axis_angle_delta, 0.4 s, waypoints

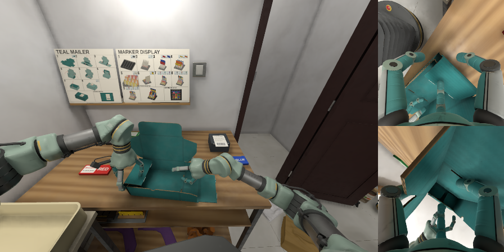R 544 -67 49, 49 69 -53, -87 47 -19, 69, tips 0 -43 145, 36 21 146, -37 22 146. L 506 167 99, -9 12 -99, 56 83 5, 78, tips 0 43 145, 38 -22 145, -47 -28 147. Base. Head -12 30. Camera 111 -19 562, 84 -18 -51, -21 -98 0

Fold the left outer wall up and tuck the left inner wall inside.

right position: -0.1 0.0 -1.5; rotation: 0.80 -0.52 -0.30 0.4; gripper: 8.5; thumb: 0.0 0.4 -0.1; index: 2.7 0.6 -0.2; middle: -0.1 0.0 0.0
left position: -0.5 0.4 -1.4; rotation: -0.79 -0.52 0.32 17.3; gripper: 8.3; thumb: 0.0 0.4 0.1; index: 0.3 -0.1 0.2; middle: 0.1 0.1 0.1
base: 0.0 0.0 0.0
